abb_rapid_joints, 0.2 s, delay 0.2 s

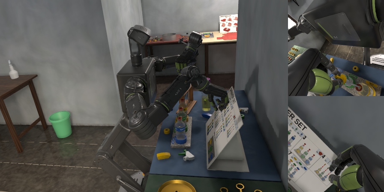R joints 82 73 -53 121 79 -80 34, 449 -290 1112, 10 3 -99, 97 21 11, 4, tips 15 37 125, 24 56 125, 6 56 125, -10 40 66, -21 40 60. L joints 83 37 -44 117 135 -100 -35, 264 104 1146, -5 -2 -100, 65 76 -5, 0, tips 15 -37 124, 16 -56 126, 6 -45 63, -11 -43 56, -22 -41 51. Torso joints 407. Base. Camera 358 -1289 1642, -22 89 -41, 98 19 -11
T_ROB_R: MoveAbsJ [82.5,73.4,-53.5,121.1,79.0,-80.5,34.3], vmax, fine, tool0;
T_ROB_R: g_MoveTo 3.7;
T_ROB_R: Set_thumb [15.3,37.4,124.8];
T_ROB_R: Set_index [24.2,56.5,125.2];
T_ROB_R: Set_middle [6.2,55.9,125.1];
T_ROB_R: Set_ring [-9.7,40.3,65.8];
T_ROB_R: Set_little [-21.3,39.5,59.7];
T_ROB_L: MoveAbsJ [82.7,37.0,-44.1,116.5,134.7,-99.6,-34.8], vmax, fine, tool0;
T_ROB_L: g_MoveTo 0.0;
T_ROB_L: Set_thumb [15.1,-37.1,124.4];
T_ROB_L: Set_index [16.1,-55.6,125.6];
T_ROB_L: Set_middle [6.5,-45.0,62.9];
T_ROB_L: Set_ring [-10.5,-43.3,55.6];
T_ROB_L: Set_little [-21.8,-41.5,51.0];
Set_torso [407.3];
Set_base [0.0,0.0,0.0];

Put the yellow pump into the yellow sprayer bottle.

T_ROB_R: MoveAbsJ [82.4,73.4,-53.5,121.1,79.0,-80.4,34.3], vmax, fine, tool0;
T_ROB_R: g_MoveTo 3.9;
T_ROB_R: Set_thumb [15.2,37.7,124.8];
T_ROB_R: Set_index [24.2,56.3,125.1];
T_ROB_R: Set_middle [6.5,55.5,125.7];
T_ROB_R: Set_ring [-9.7,40.3,65.4];
T_ROB_R: Set_little [-21.1,39.5,59.7];
T_ROB_L: MoveAbsJ [82.9,34.7,-45.4,116.1,133.2,-98.4,-35.0], vmax, fine, tool0;
T_ROB_L: g_MoveTo 0.1;
T_ROB_L: Set_thumb [16.9,-52.5,119.0];
T_ROB_L: Set_index [18.6,-40.8,119.8];
T_ROB_L: Set_middle [6.4,-44.9,62.7];
T_ROB_L: Set_ring [-10.8,-43.6,55.3];
T_ROB_L: Set_little [-21.4,-41.4,51.0];
